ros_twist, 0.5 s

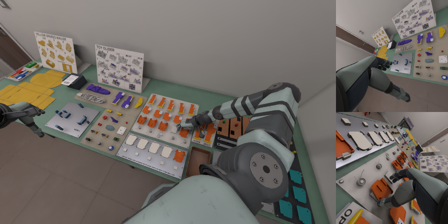R 373 -318 39, -1 1 -100, 76 65 0, 60, tips 12 2 105, 20 75 105, 6 75 105, -8 34 55. L 520 212 389, 0 0 -100, -100 0 0, 81, tips 13 10 103, 18 -89 104, 3 -89 105, -11 -90 102. Base. Head -31 54. Camera 116 -39 750, 50 -30 -81, -52 -85 0

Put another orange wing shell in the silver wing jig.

right_twist: {linear: {x: -0.001, y: -0.004, z: -0.010}, angular: {x: 0.00, y: 0.00, z: -0.15}}
right_gripper: {position: 0.065}
right_thumb: {thumb_x: 0.000, thumb_y: -0.004, thumb_z: 0.000}
right_index: {index_x: 0.000, index_y: 0.007, index_z: 0.000}
right_middle: {middle_x: 0.000, middle_y: 0.007, middle_z: 0.000}
right_ring: {ring_x: 0.000, ring_y: 0.000, ring_z: 0.000}
left_twist: {linear: {x: 0.000, y: 0.000, z: 0.000}, angular: {x: 0.00, y: 0.00, z: 0.00}}
left_gripper: {position: 0.081}
left_thumb: {thumb_x: 0.000, thumb_y: 0.000, thumb_z: 0.000}
left_index: {index_x: 0.000, index_y: 0.000, index_z: 0.000}
left_middle: {middle_x: 0.000, middle_y: 0.000, middle_z: 0.000}
left_ring: {ring_x: 0.000, ring_y: 0.000, ring_z: 0.000}
cmd_vel: {linear: {x: 0.000, y: 0.000}, angular: {z: 0.000}}
head: {pan: 0.00, tilt: 0.00}
